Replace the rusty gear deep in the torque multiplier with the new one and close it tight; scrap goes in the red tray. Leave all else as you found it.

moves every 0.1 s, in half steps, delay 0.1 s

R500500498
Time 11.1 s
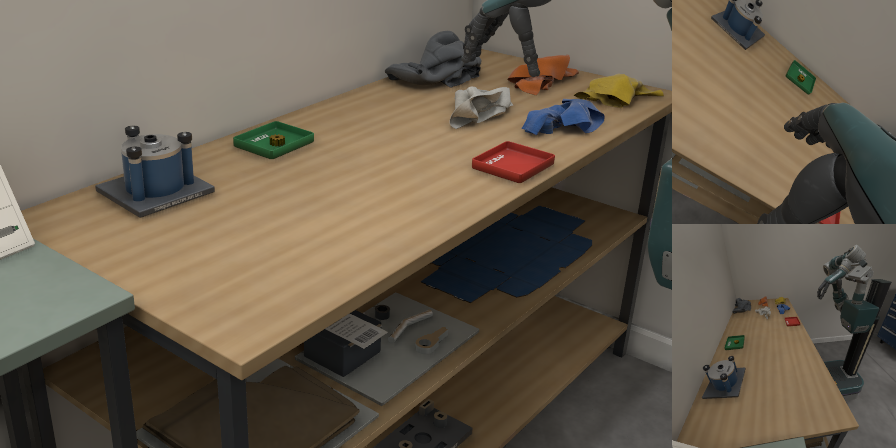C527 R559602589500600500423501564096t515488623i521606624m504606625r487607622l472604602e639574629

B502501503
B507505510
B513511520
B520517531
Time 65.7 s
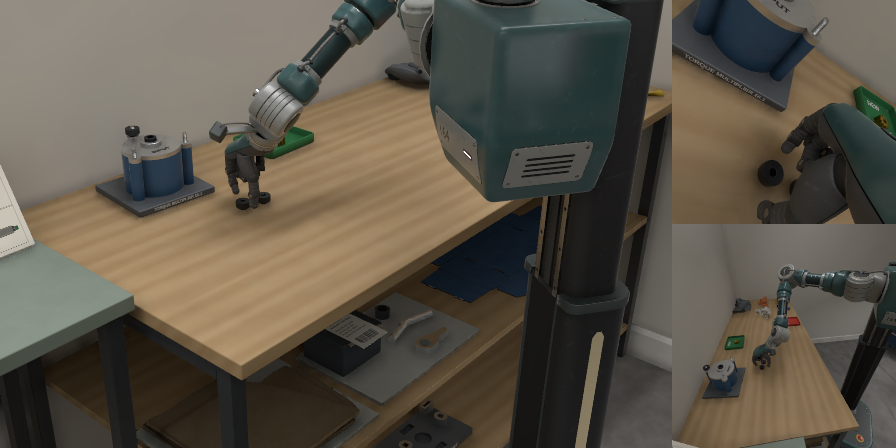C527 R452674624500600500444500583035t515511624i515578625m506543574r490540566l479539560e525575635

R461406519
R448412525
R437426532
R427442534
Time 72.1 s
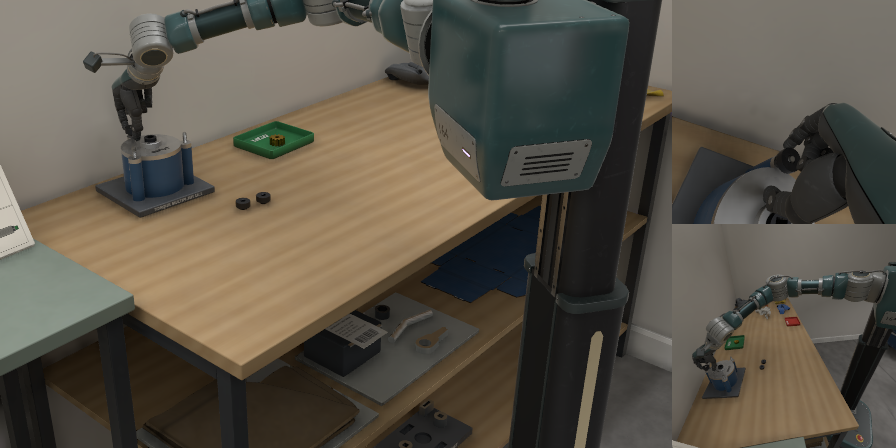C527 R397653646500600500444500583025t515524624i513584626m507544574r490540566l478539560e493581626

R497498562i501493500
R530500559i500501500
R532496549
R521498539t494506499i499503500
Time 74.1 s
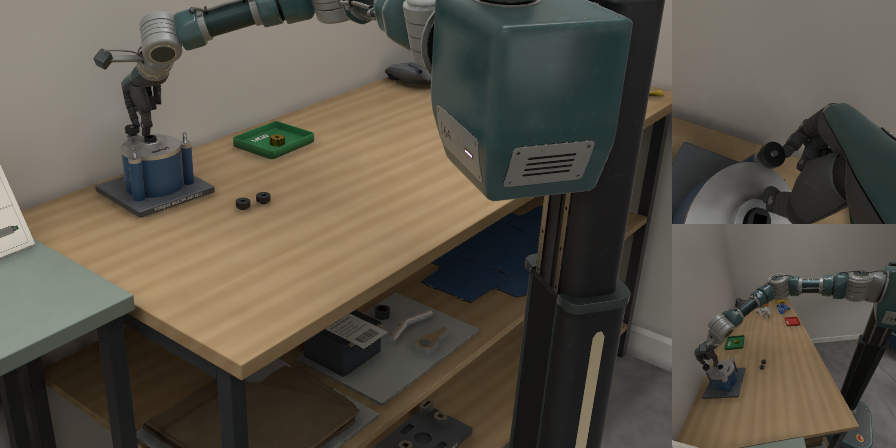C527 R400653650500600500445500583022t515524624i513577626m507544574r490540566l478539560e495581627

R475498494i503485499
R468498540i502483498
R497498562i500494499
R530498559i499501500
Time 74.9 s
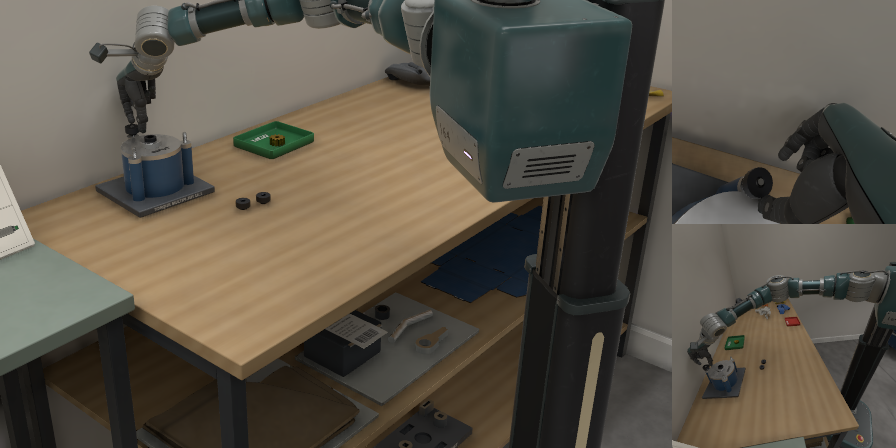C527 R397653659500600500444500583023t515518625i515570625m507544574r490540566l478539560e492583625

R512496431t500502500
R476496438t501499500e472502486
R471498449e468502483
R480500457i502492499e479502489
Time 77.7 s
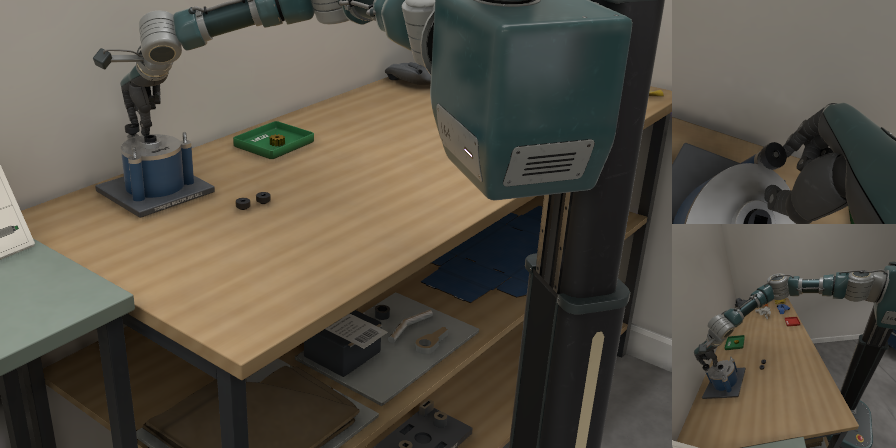C527 R400653650500600501445499583021t514525624i513578626m507544574r490540566l478539560e495582627

R476500499i503485498e472500484
R470498544i502483497
R495494564i501494499
R532500559i499501500
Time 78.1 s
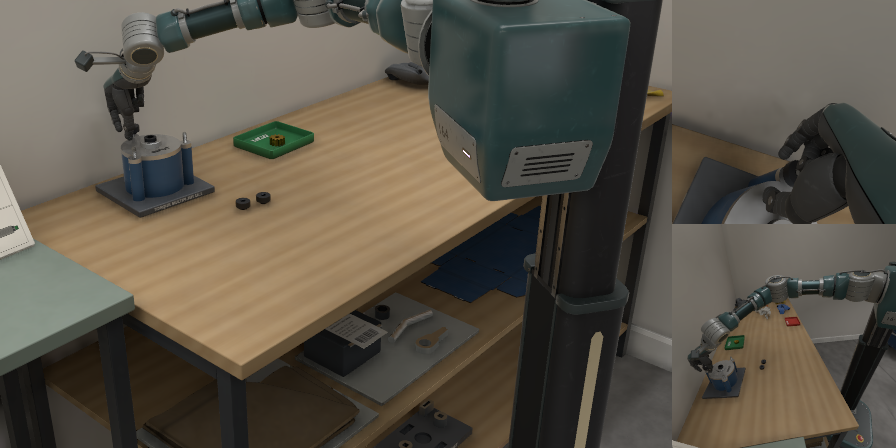C527 R392653649500600500444500583018t515523624i516568625m507544574r490540566l478539560e488582623

R534498547i499503501
R521498537t494506499i499503501
R514498500t496512499
R516500460t499510499
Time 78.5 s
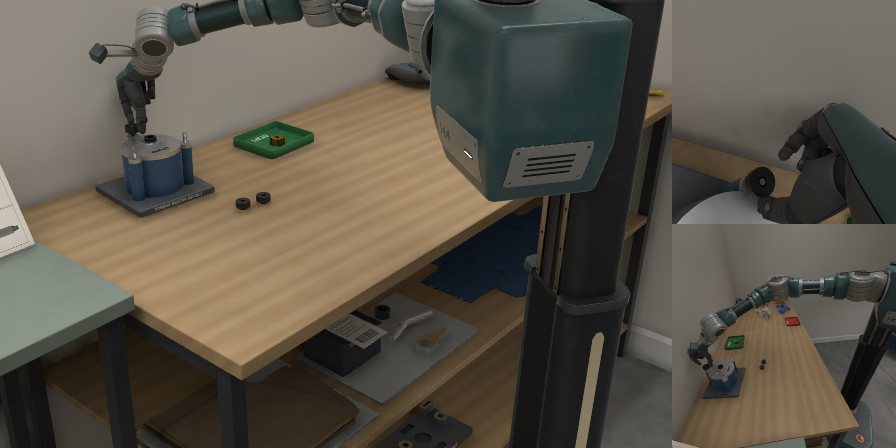C527 R397653658500600500444500583027t516514625i515569625m507544574r490540566l478539560e491582625

R507498452t500503500
R492496469t501499500
R490498486
Rt501498500
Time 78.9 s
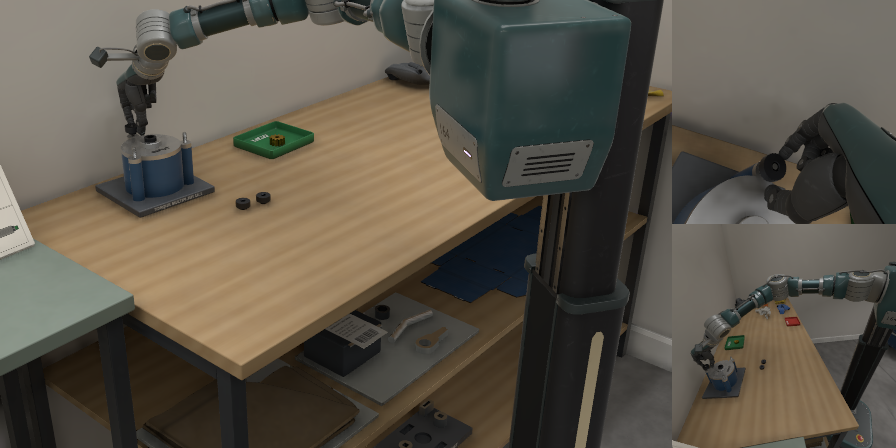C527 R398653653500600500444500583016t514526624i515570626m507544574r490540566l478539560e493582626

hold
hold
hold
hold
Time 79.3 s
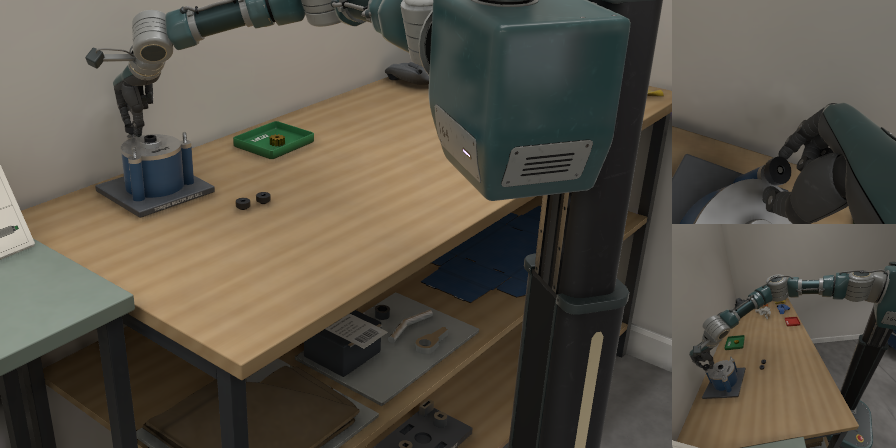C527 R397653652500600500444500583019t515523624i515570626m507544574r490540566l478539560e492582626

Rt500504500i500494500
hold
Rt500504500i500494500
Rt500504500i500499499
hold
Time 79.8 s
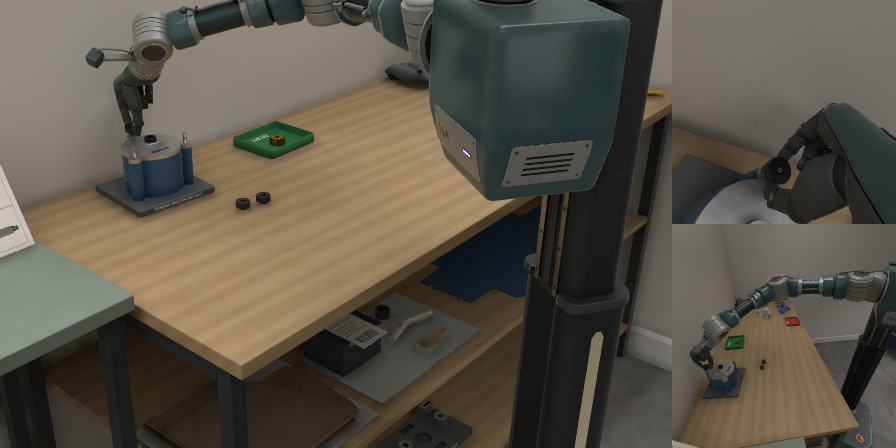C527 R397653652500600500444500583013t515527624i515567626m507544574r490540566l478539560e492582626

Rt501505499i502490498m500500499r500500499l501500499
Rt501512497i503482496m500500497r500500497l501500497
Rt502518494i504476493
Rm500500497r500500497l501500497
Rt502519494m500500497r500500497l501500497
Rm500500497r500500497
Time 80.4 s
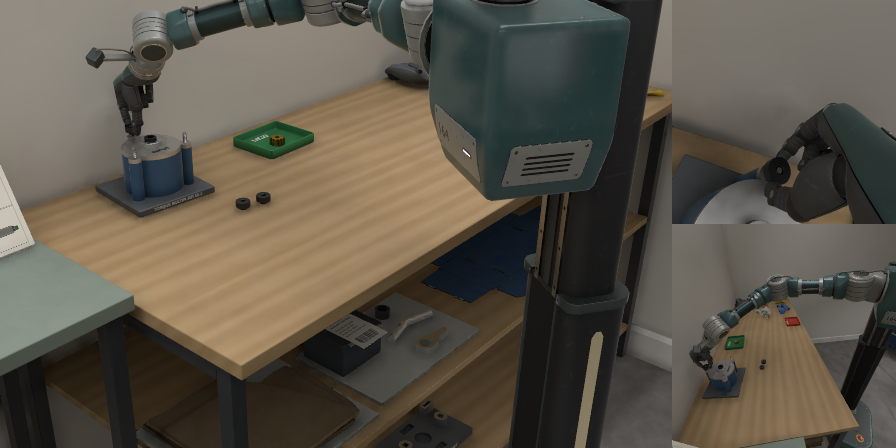C527 R397653652500600500444500583011t515529624i516565626m507544571r490540563l479539557e492582626

Rm500500497r500500497l500500498
Rm500500497r500500497l500500498
R503496496500482500500
R503496496500448500500m500500497r500501498l500501498
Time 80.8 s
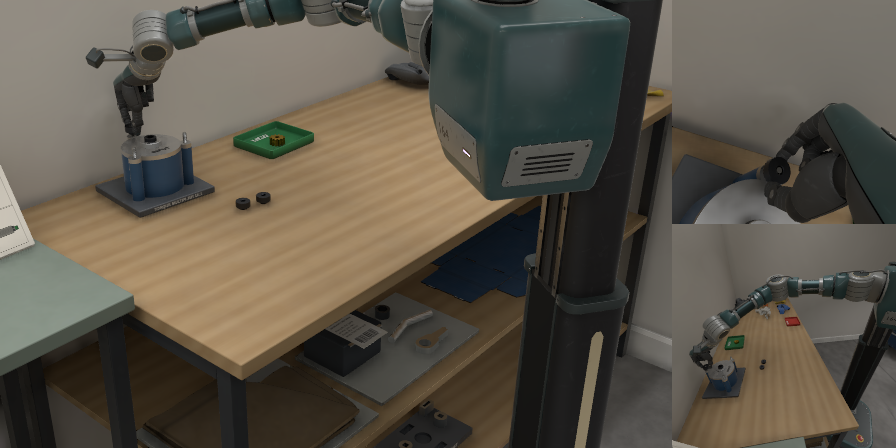C527 R397653652500600500444500583011t515529624i516565626m507544567r490540559l479539554e492582626

R505496495500426500500
R505494497498426500500
R505494497498432500500t503518494m500501498r499501499l500501499
R505494497500436502500
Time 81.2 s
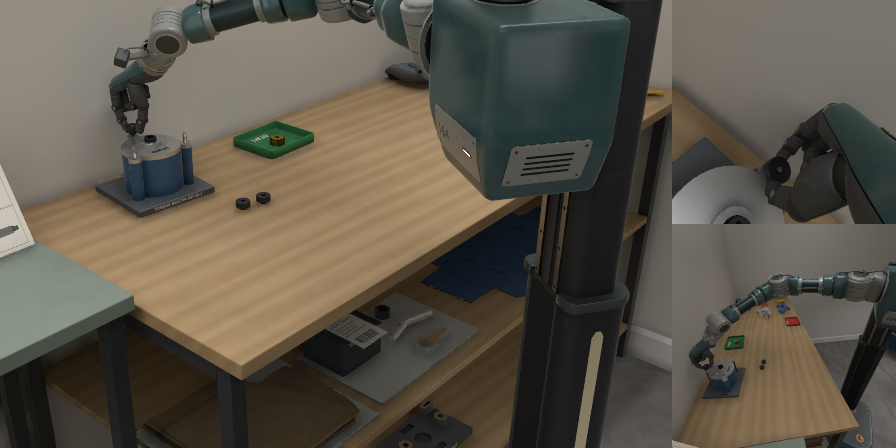C527 R397653652501600500413501550010t515529624i516566626m507544564r490540558l479540552e498581628

R505494495500438502500
R505488495500446502500r500502499l500501499
R503474494500468502500
R503458494
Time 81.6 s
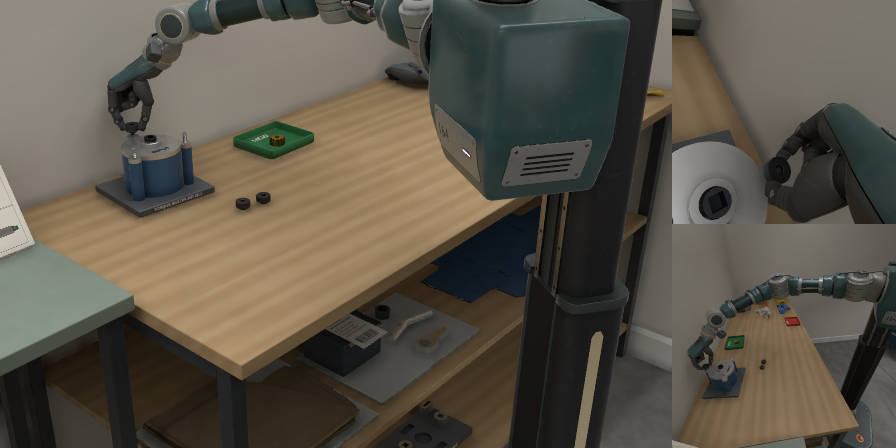C527 R397652652500600500400500508011t515529624i516566626m507545563r490541557l478541551e498581628

R505450495
R509452495
R522466487500506500500
R538482473500514500500
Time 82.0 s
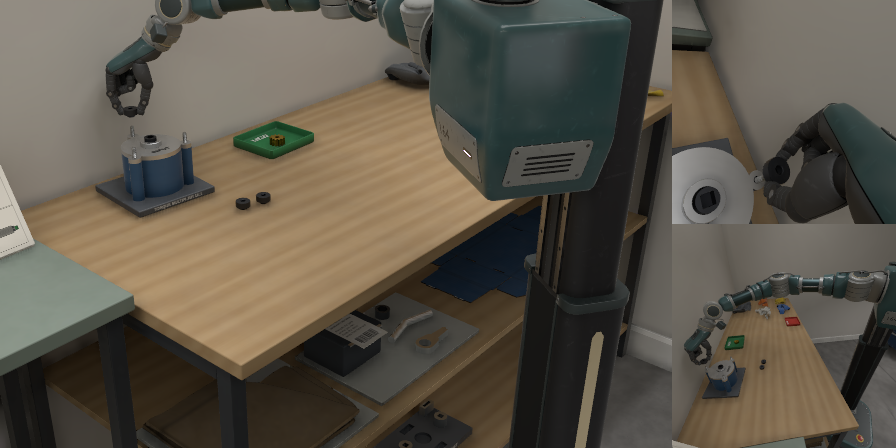C527 R397644651499600500400499503011t516529624i516565626m507545563r490543556l478542551e500580629

R561496456498524498500
R576504444498532498500e576484523
R584508437500538500500e576488517
R582510435500540502500e567492513
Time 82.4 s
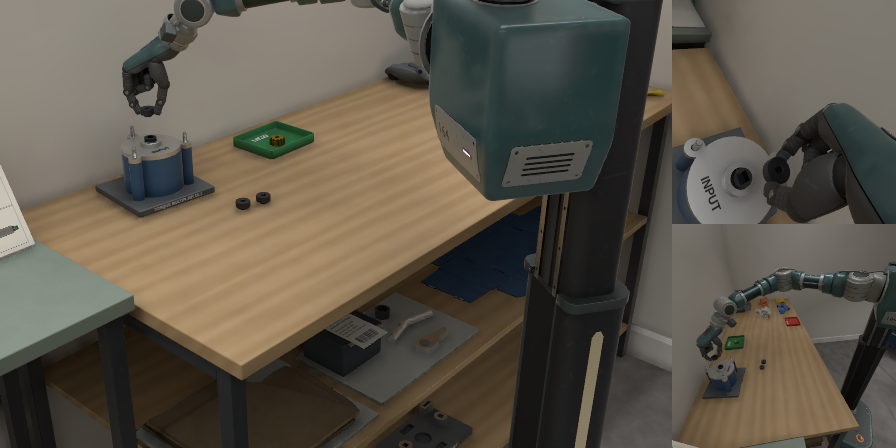C527 R409642643500600500402500519011t516529624i516565626m507545563r490543556l478542551e514576634

R582514437498540500500e556486506
R579518438498538500500e546490504
R577534442500538498500e530496502
R568548447500540500500
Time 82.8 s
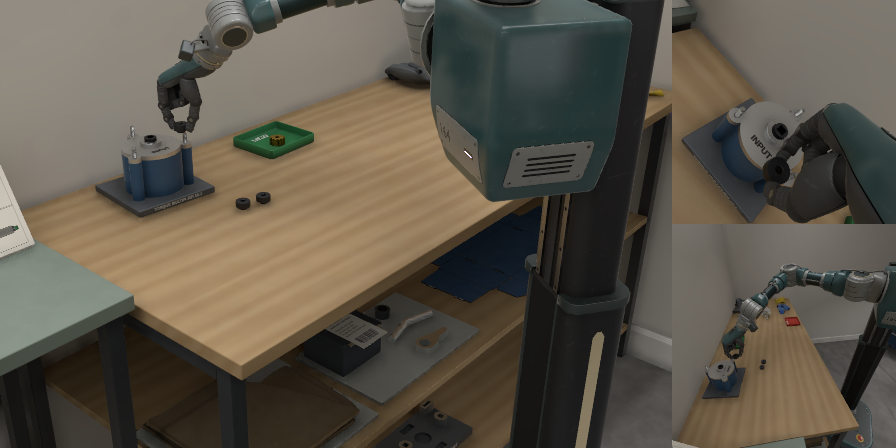C527 R427645630500600500412500547011t516529624i516565626m507545563r490543556l478542551e528573636

R557568455498540498500
R548580462498538500500
R539588469500538500500
R530590476500536500500
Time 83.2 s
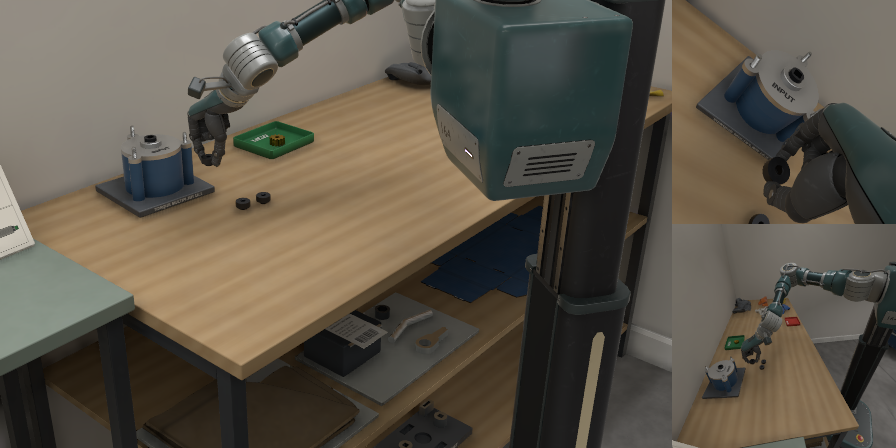C527 R439658621500600500429500570011t516529624i516565626m507545563r490543556l478542551e526574635

R518582484500526500500
R509568493500514500500
R505546497
R502526498
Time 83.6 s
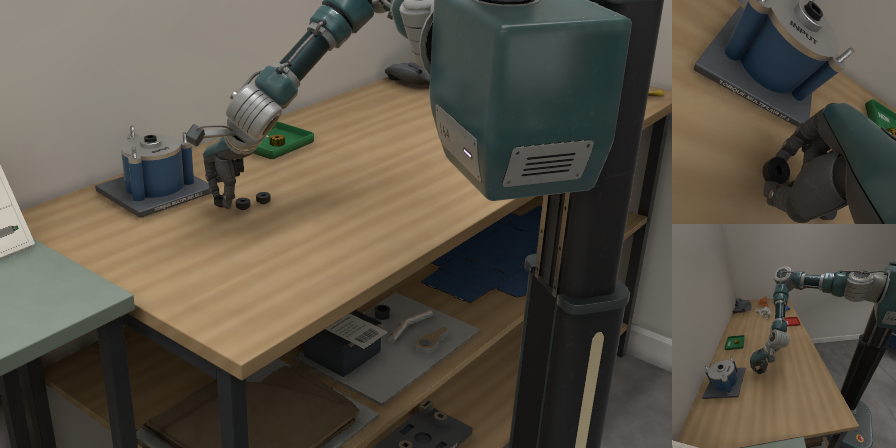C527 R444676617500600500443500582011t516529624i516565626m507545563r490543556l478542551e513577634

hold
R502502498
Rt503520494
hold
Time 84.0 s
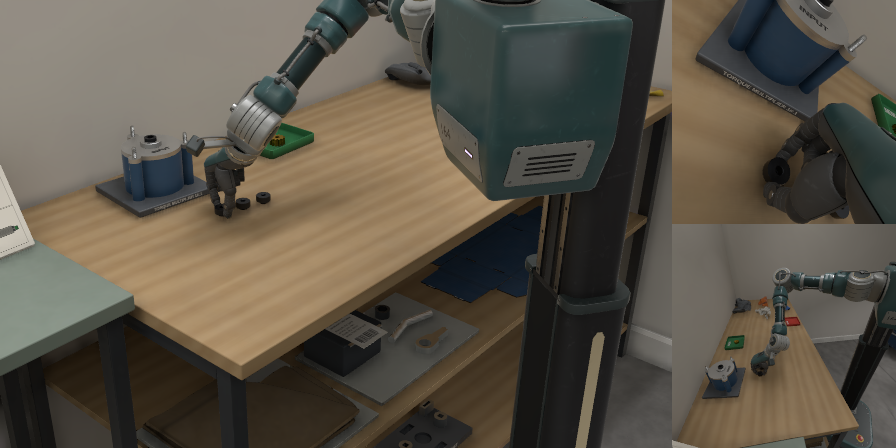C527 R444679617499600500444500583012t516528624i516564626m507545563r490543556l478542551e511578633

R500500498
hold
hold
hold
Rt502515496i501485495
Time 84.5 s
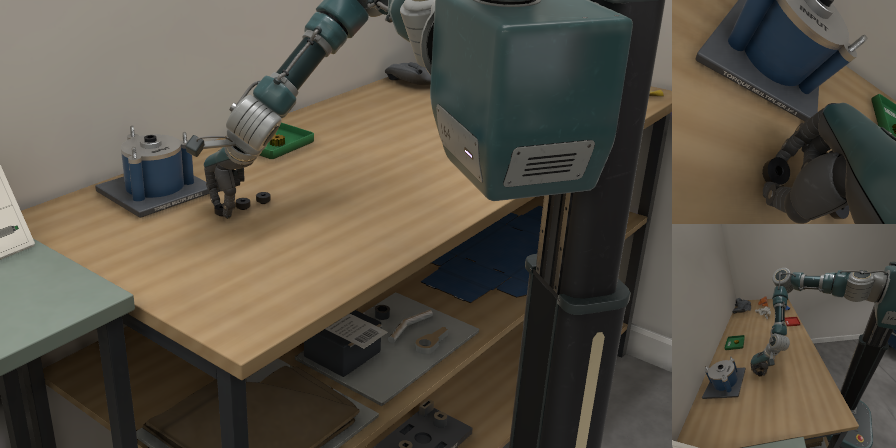C527 R444679617500600500444500583012t517528624i516564626m507545563r490543556l478542551e511578633

Rt501505499i500495499
Rt500499500i500501500
R502500498t499499500i501501500
Rt500498500i501502500
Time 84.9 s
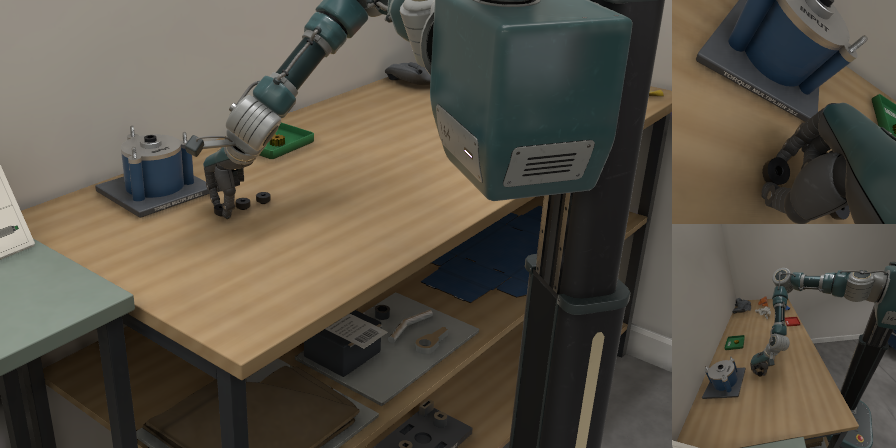C527 R443679617500600500444500583014t517526624i516565626m507545563r490543556l478542551e511578633

Rt500498500i501502500
Rt499495500i500507500m500499502r500499501l500499501
Rt499490500i499514500m500499505r500497503
Rt499492500i499515499m500498507r500498506l501498505
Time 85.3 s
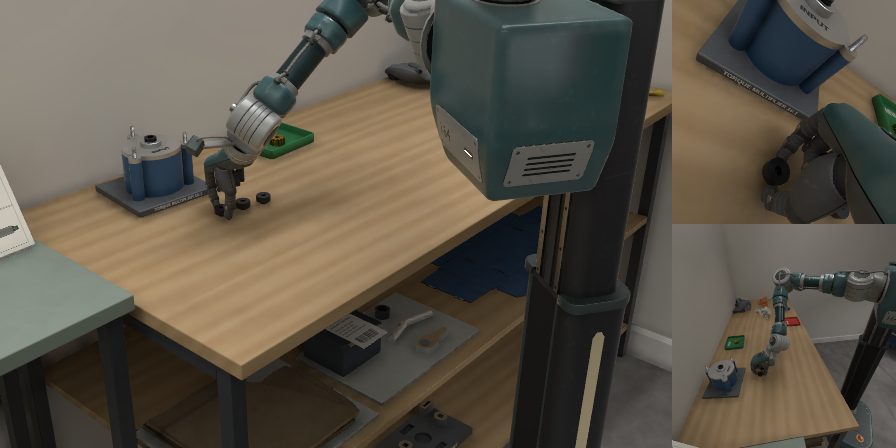C527 R444680617500600500444500583019t517522624i517569626m507544564r490542557l478541551e511578633

Rt499495500i498513499m500499507r500500505l501499504
Ri499504499m499500506r500500504l501499506
Ri499498500
R502496498i500495501r500500502l500499504
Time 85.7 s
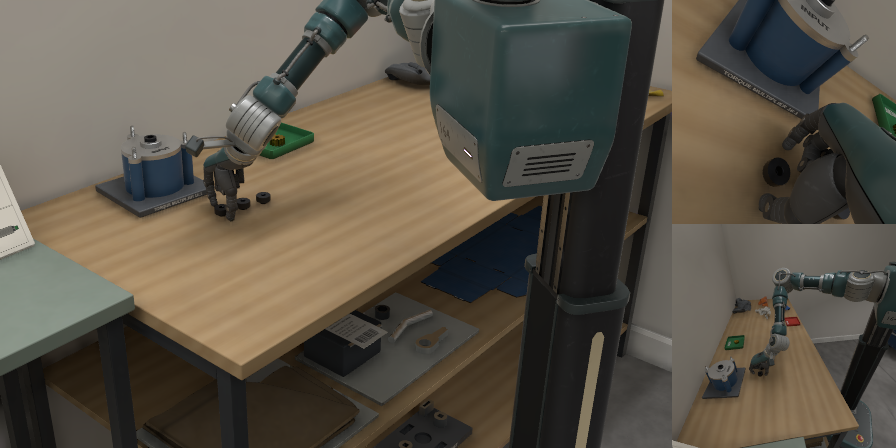C527 R444680617500600500444500583032t516516624i515583625m507543572r490541562l479540556e511578633

R502488498t499500500m500500501r500500502l500500502
R502480498r500500502
R502472498r500500502
R502468498
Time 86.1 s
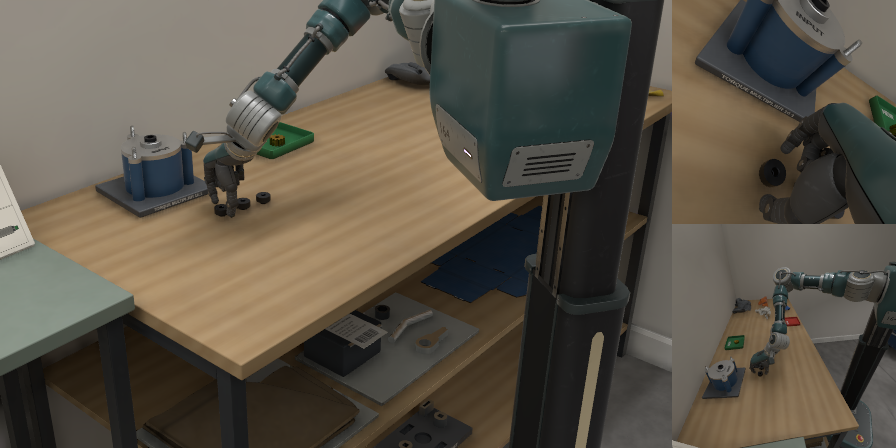C527 R444677617500600500444500583030t515516624i515578626m506543574r490540565l478539560e513578633

R502478498
hold
hold
hold
hold
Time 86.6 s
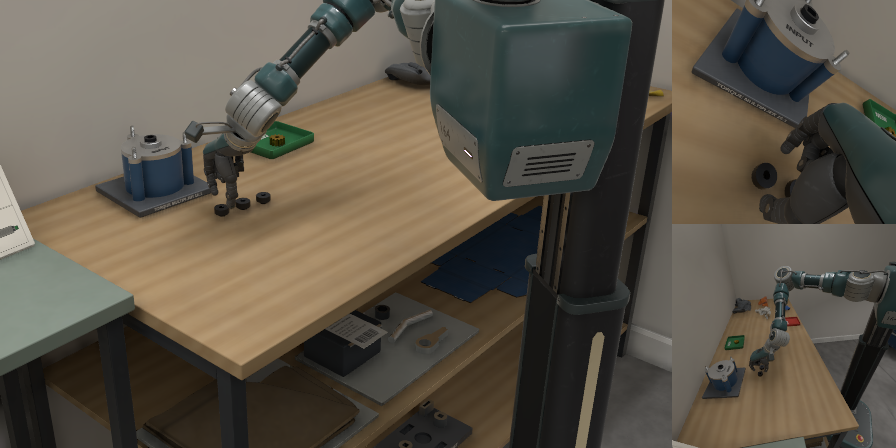C527 R444673617500600500444500583030t515516624i515578626m506543574r490540566l479539560e515577634

hold
Rt500497501i500504501
Rt500489501i500513501
Rt500479500i500521499
Rt500477498i500522497
Rt500483497
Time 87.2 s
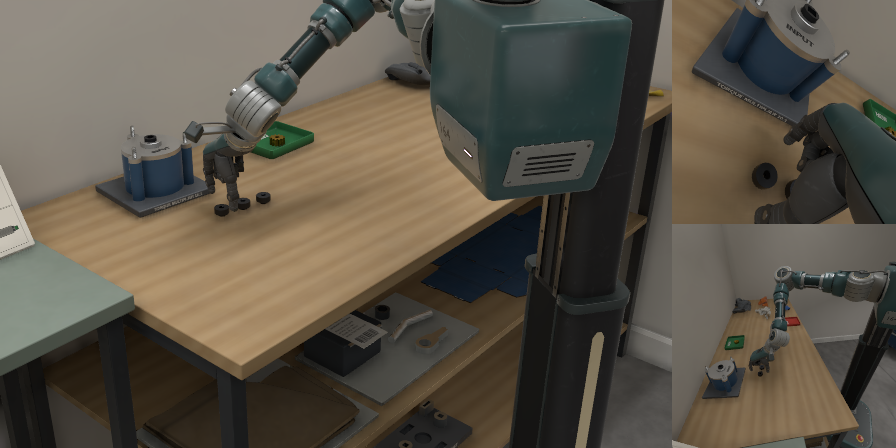C527 R444673617500600500444500583054t515501625i515595626m506543574r490540566l479539560e515577634

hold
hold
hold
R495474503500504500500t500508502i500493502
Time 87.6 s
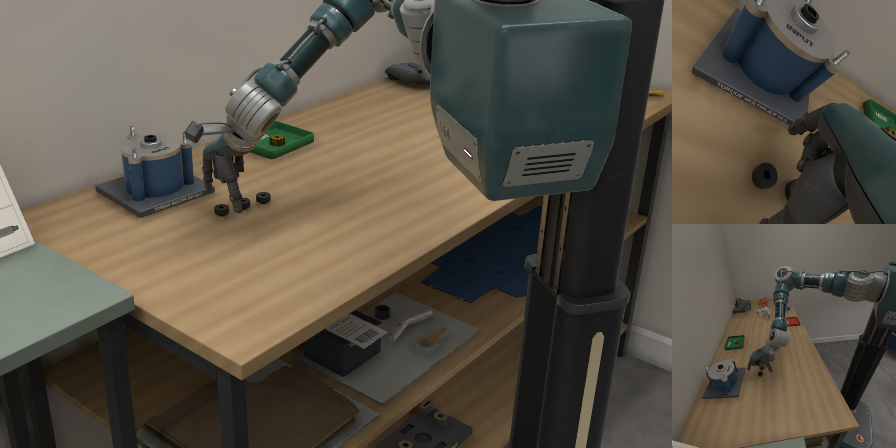C527 R444673617500600500444500583071t515488623i515605624m506543574r490540566l479539560e515577634

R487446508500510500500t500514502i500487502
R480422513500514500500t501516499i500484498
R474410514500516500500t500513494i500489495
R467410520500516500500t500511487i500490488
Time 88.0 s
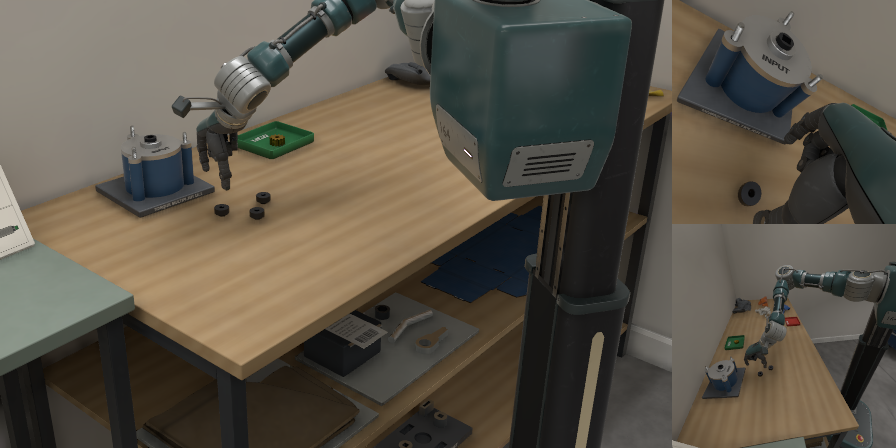C527 R440661620500600500450500587048t515504624i515589624m506543574r490540566l479539560e518576634

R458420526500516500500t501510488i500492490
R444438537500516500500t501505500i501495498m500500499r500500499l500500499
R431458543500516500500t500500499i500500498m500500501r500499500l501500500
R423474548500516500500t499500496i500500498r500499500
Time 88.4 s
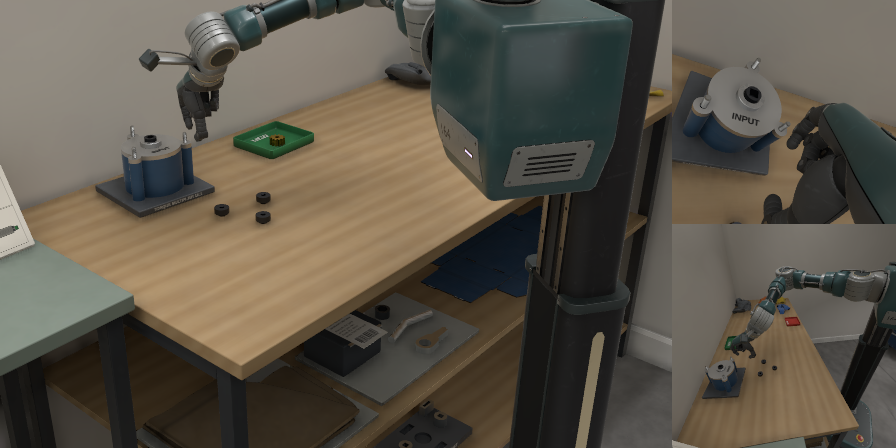C527 R429646627500600499461501592033t516514615i515580616m506543573r490540566l478539559e516576634

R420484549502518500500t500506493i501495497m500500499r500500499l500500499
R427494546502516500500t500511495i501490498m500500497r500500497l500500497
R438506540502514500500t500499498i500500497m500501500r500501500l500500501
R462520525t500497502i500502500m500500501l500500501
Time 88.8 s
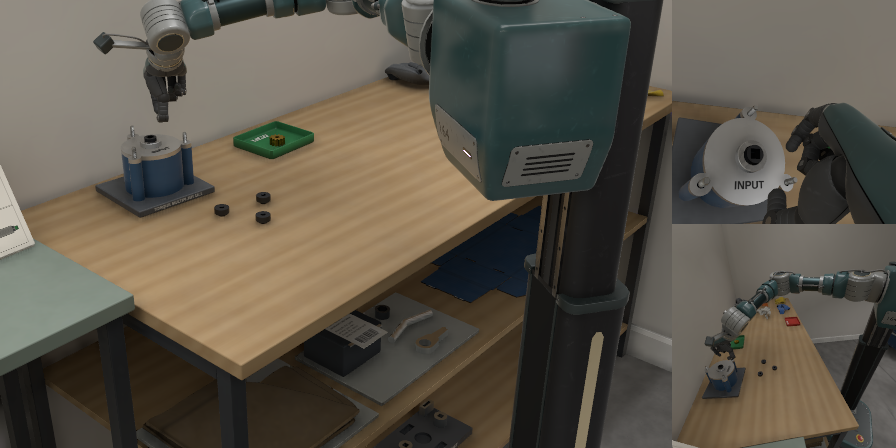C527 R412644637501600499473501596023t515521608i516574612m506543572r490540564l479539558e502579630

R484530512502504502500t501494499i500505496m500500502r500500502
R499522504t500498499i500502497
Rt500499498
hold
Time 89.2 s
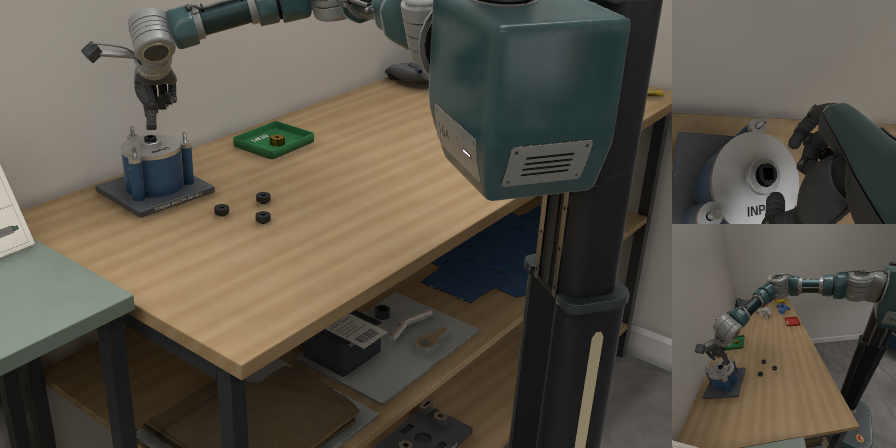C527 R408649640500600500476500597031t516515608i516578608m506543574r490540566l479539559e496580627

hold
R502516498
R502532498
R502538498
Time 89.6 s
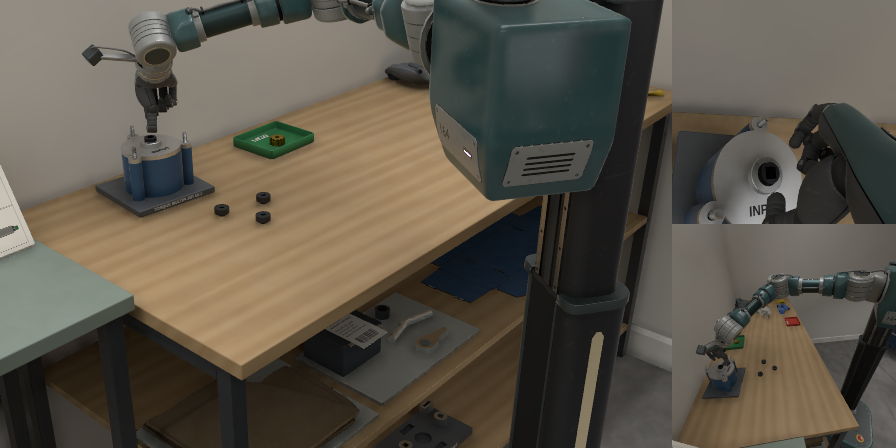C527 R408651640500600500476500597031t516515607i516579608m506543574r490540566l479539559e496581627

R502532498
R504518499
hold
hold
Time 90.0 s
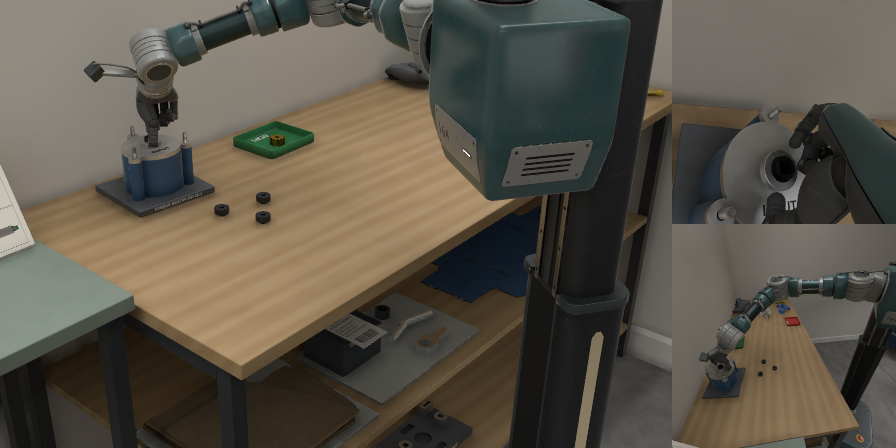C527 R408657640500600500476500597031t516515607i516579608m506543574r490540566l479539559e494582626

hold
R502500498
R502502498
R502506498e492498497
R502506498e490496497
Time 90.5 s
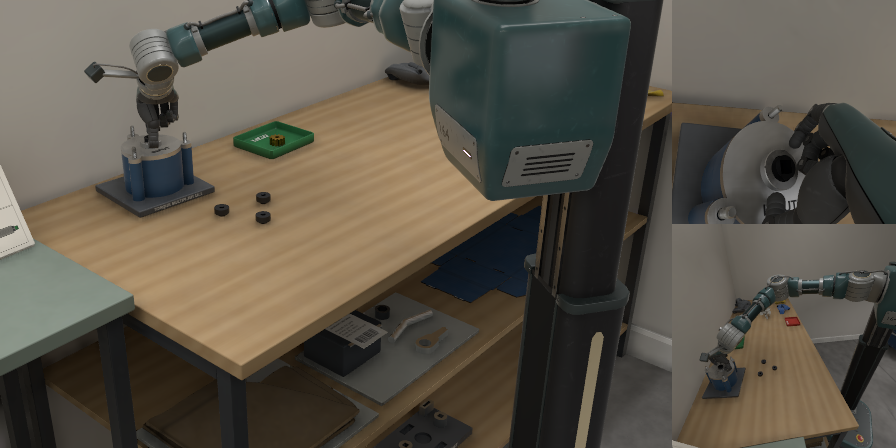C527 R408657640500600500476500597031t516515607i516579608m506543574r490540566l479539559e494582626

R502506498
R502506498
R502506498
R502506498
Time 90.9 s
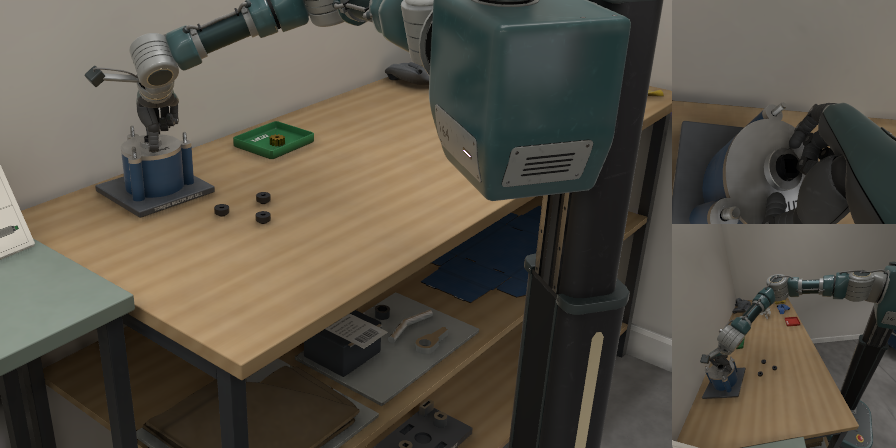C527 R408659640500600500476500597031t516515607i516579608m506543574r490540566l479539559e493582626

R502498498
hold
hold
hold
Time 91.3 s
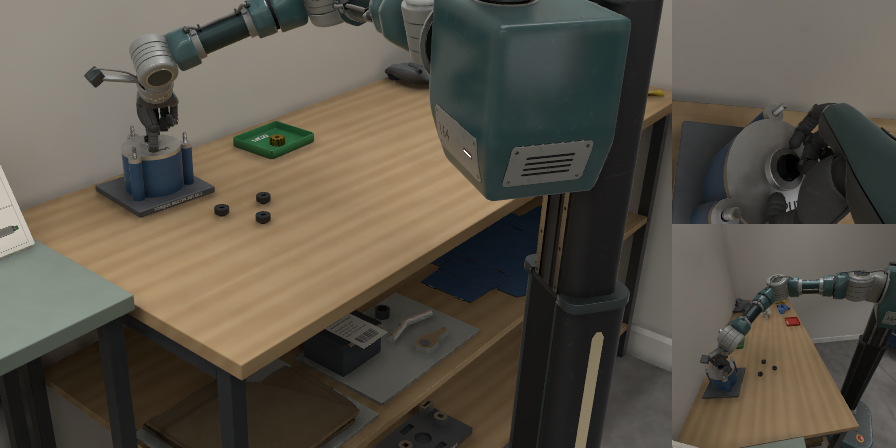C527 R408659640500600500476500597031t516515607i516579608m506543574r490540566l479539559e493582626

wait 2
Rt501502499i501497500
Rt501504499i501495500
R504500499t501504499
Rt500505500i500495500
Rt500504500i500495500
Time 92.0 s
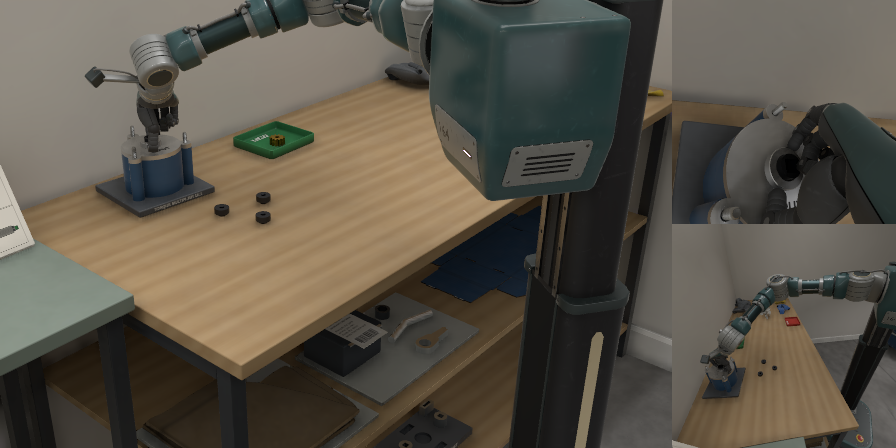C527 R408659640500600500476500597025t517519606i517574608m506543574r490540566l479539559e493582626

Ri500495500
Rt500500499i500498499
R503500496t500506498i501492497m500500498r500501498l500500498
Rt501512497i502487495m500500497r500500497
R503500496t501514496i502486494m500500497r500500497l501500497
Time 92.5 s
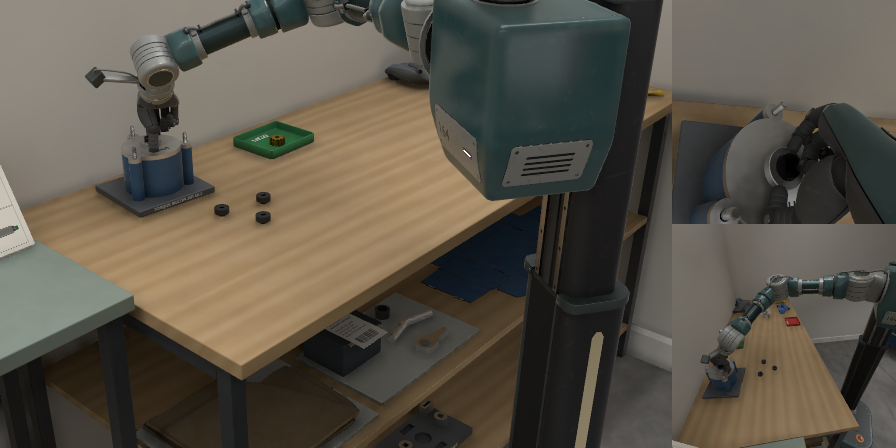C527 R408660640500600500476500597021t516522606i517571607m506544573r490540565l478539558e493582626

Rt501514496i503484494m500500497r500500497
Rt502515496m500500497r500500497l501501498
Rm500500497r500500497l501501498
Rt501515495m500500497r500500497l500500498
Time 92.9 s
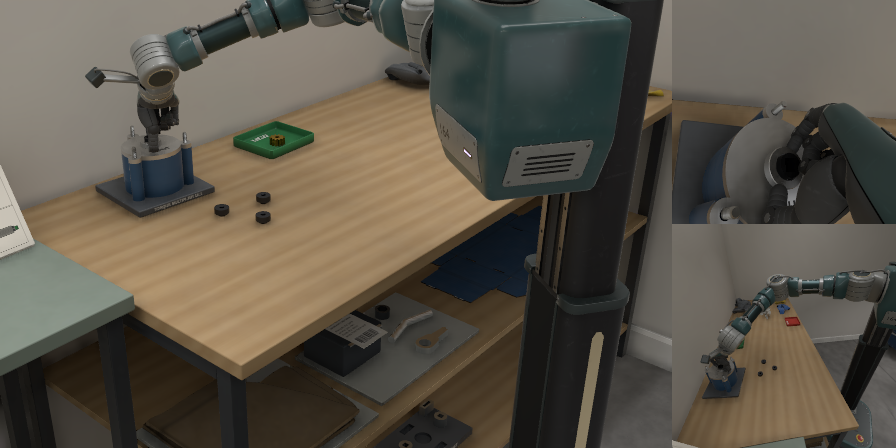C527 R408660640500600500476500597020t517522606i517571607m506544569r490540561l479540555e493582626

Rm500500497l500500498
Rm500500497r500501497l500500498
hold
Rm500501497l500501498
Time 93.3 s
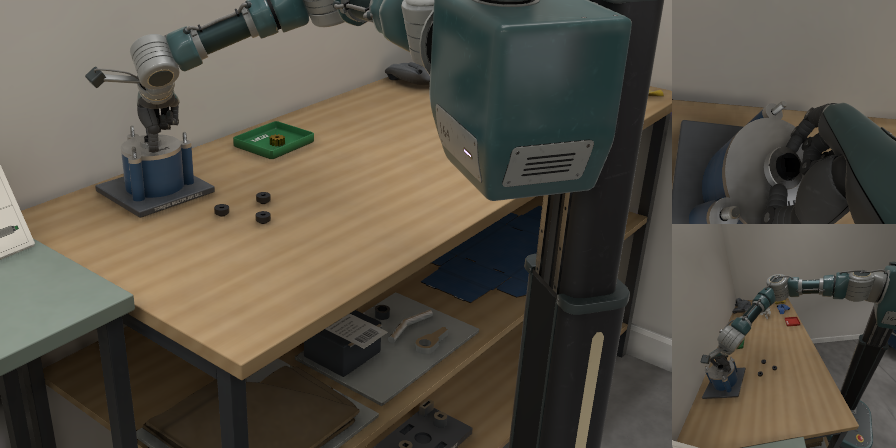C527 R408659640500600500476500597020t517522606i517571608m506544565r491541558l479540553e493582626

hold
Rr499501499
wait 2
R502486498r500502499l500501500
R501472496
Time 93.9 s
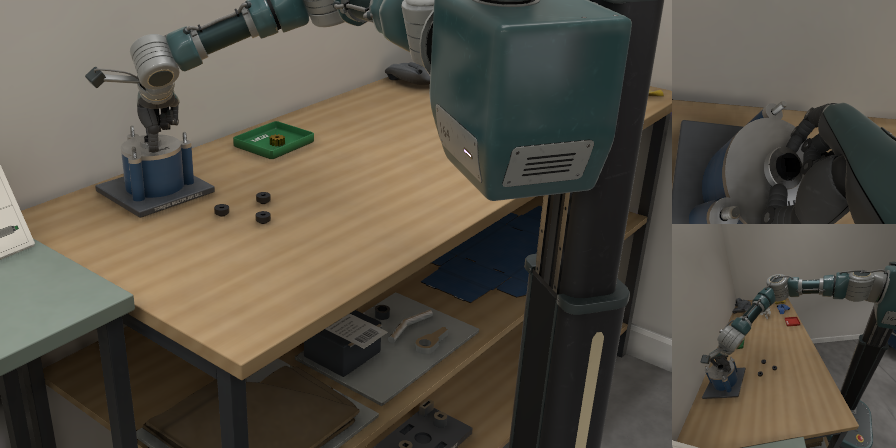C527 R408659640500600500476500597021t517522606i517571608m506545563r490542556l478541551e493582626

R503460496
R503452496
R503444496
R505442495
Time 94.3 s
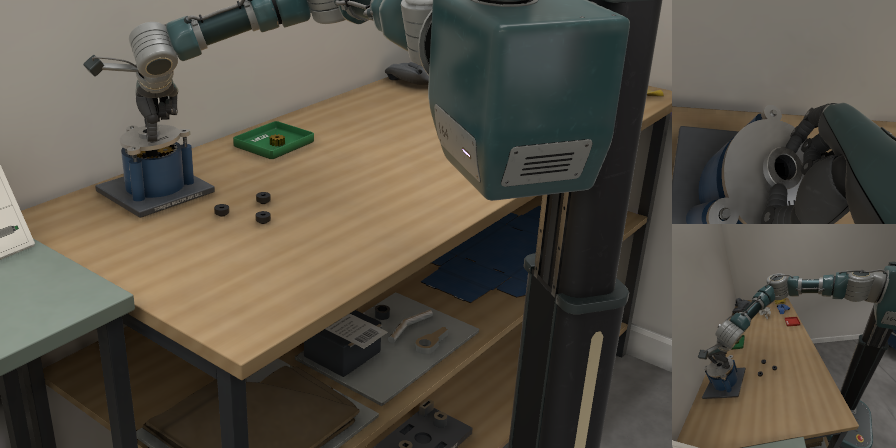C527 R408653640500600500476500597020t517523607i517571608m506545563r490543556l478542551e495581627

R513454480
R520470456
R528490433500502500500
R532506414
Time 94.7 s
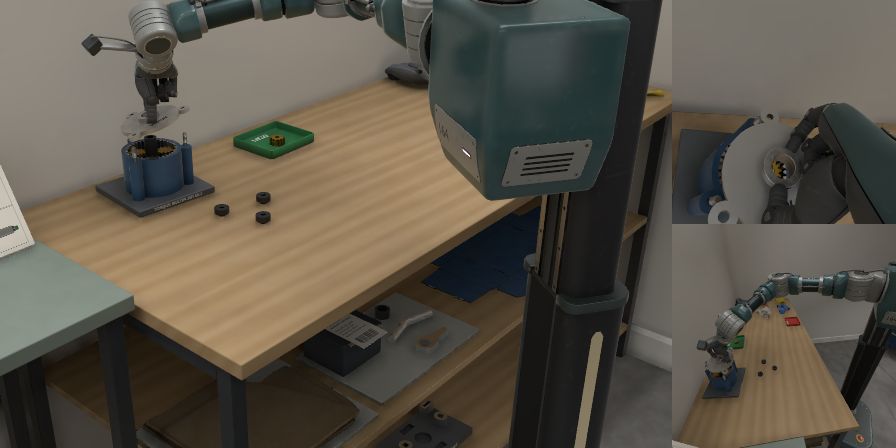C527 R410644636500600500475500597020t517523607i517571609m506545563r490543556l478542551e497579628

R536512402500502500500
R536514398
R536524402
R535538410
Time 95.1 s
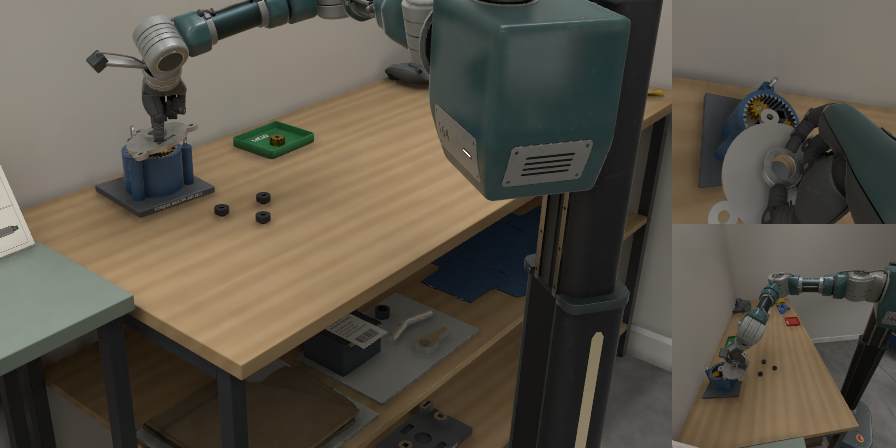C527 R417646616499600500477500597020t517523607i517571609m506545563r490543556l478542551e497580628

R529558423500502498500e466510483
R523576437
R520586446498502500500
R521592454
